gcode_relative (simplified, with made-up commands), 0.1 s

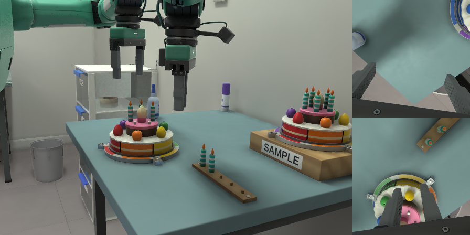R 493 -203 125, 0 0 -100, -49 -87 0, 27. L 442 81 161, 0 0 -100, -71 -70 0, 104. Camera 248 -854 260, 33 91 -23, 94 -34 3

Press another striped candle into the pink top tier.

T1 G91 G1 X6.4 Y-16.5 Z-10.0 A-0.1 B0.0 C-5.2 S27.4
